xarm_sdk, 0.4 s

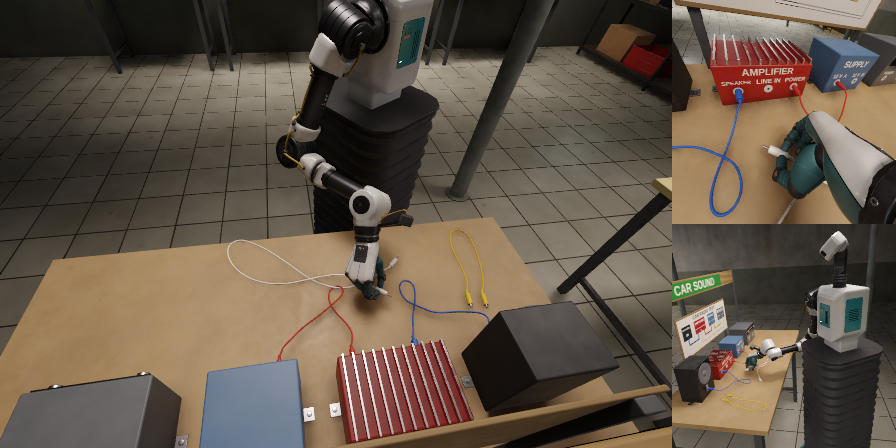R 387 -391 32, 42 14 -90, 31 -95 0, 1, tips 18 33 107, 19 53 110, 7 45 62, -10 44 55, -22 42 50. Base. Camera 593 -752 716, -48 47 -74, 67 74 3
arm.set_servo_cartesian([386.9, -390.9, 31.6, -179.9, -26.0, 18.1])
arm.set_gripper_position(10)
arm.move_thumb(18.4, 32.9, 107.3)
arm.move_index(18.6, 52.9, 110.2)
arm.move_middle(6.6, 45.2, 61.7)
arm.move_ring(-10.3, 43.7, 55.2)
arm.move_little(-21.9, 42.1, 50.5)
base.move(0.0, 0.0, 0.0)

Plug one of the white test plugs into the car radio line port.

arm.set_servo_cartesian([386.5, -391.1, 31.8, -179.9, -26.0, 18.1])
arm.set_gripper_position(0)
arm.move_thumb(18.4, 40.1, 101.4)
arm.move_index(22.7, 36.9, 99.1)
arm.move_middle(6.6, 45.2, 61.6)
arm.move_ring(-10.7, 43.2, 55.5)
arm.move_little(-21.4, 42.1, 50.9)
base.move(-14.8, -59.7, -2.2)
